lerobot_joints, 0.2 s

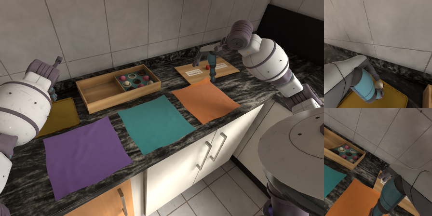R joints 108 52 -44 113 -118 100 -135, 746 -266 172, 0 0 -100, 100 0 0, 119, tips 21 -14 152, 30 130 154, 6 130 155. L joints 133 54 -94 82 58 -72 94, 950 450 81, 28 -20 -94, -57 -82 0, 14, tips 21 -34 153, 23 -83 154, 9 -54 89. Torso joints 307. Base. Camera 166 326 662, 61 -38 -70, -47 -88 7
{"right_j1.pos": 108.1, "right_j2.pos": 52.4, "right_j3.pos": -44.2, "right_j4.pos": 112.6, "right_j5.pos": -118.0, "right_j6.pos": 99.7, "right_j7.pos": -135.0, "right_grip.pos": 100, "right_thumb_x.pos": 21.3, "right_thumb_y.pos": -13.6, "right_thumb_z.pos": 151.9, "right_index_x.pos": 30.0, "right_index_y.pos": 129.6, "right_index_z.pos": 153.6, "right_middle_x.pos": 5.7, "right_middle_y.pos": 130.3, "right_middle_z.pos": 154.5, "left_j1.pos": 132.8, "left_j2.pos": 54.5, "left_j3.pos": -93.5, "left_j4.pos": 81.8, "left_j5.pos": 58.3, "left_j6.pos": -72.4, "left_j7.pos": 93.7, "left_grip.pos": 12, "left_thumb_x.pos": 21.3, "left_thumb_y.pos": -34.3, "left_thumb_z.pos": 153.0, "left_index_x.pos": 22.8, "left_index_y.pos": -82.9, "left_index_z.pos": 154.3, "left_middle_x.pos": 8.7, "left_middle_y.pos": -54.4, "left_middle_z.pos": 89.0, "t1.pos": 307.2, "forward.pos": 0.0, "left.pos": 0.0, "turn_left.pos": 0.0}

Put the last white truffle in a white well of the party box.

{"right_j1.pos": 108.0, "right_j2.pos": 52.4, "right_j3.pos": -44.3, "right_j4.pos": 112.5, "right_j5.pos": -118.1, "right_j6.pos": 99.6, "right_j7.pos": -135.1, "right_grip.pos": 100, "right_thumb_x.pos": 21.2, "right_thumb_y.pos": -13.5, "right_thumb_z.pos": 151.9, "right_index_x.pos": 30.0, "right_index_y.pos": 129.5, "right_index_z.pos": 153.6, "right_middle_x.pos": 5.7, "right_middle_y.pos": 130.2, "right_middle_z.pos": 154.5, "left_j1.pos": 134.4, "left_j2.pos": 51.7, "left_j3.pos": -92.8, "left_j4.pos": 82.1, "left_j5.pos": 58.5, "left_j6.pos": -76.4, "left_j7.pos": 96.0, "left_grip.pos": 9, "left_thumb_x.pos": 21.4, "left_thumb_y.pos": -36.0, "left_thumb_z.pos": 152.6, "left_index_x.pos": 22.7, "left_index_y.pos": -81.3, "left_index_z.pos": 154.0, "left_middle_x.pos": 8.6, "left_middle_y.pos": -54.4, "left_middle_z.pos": 88.9, "t1.pos": 307.7, "forward.pos": 0.0, "left.pos": 0.0, "turn_left.pos": 0.0}
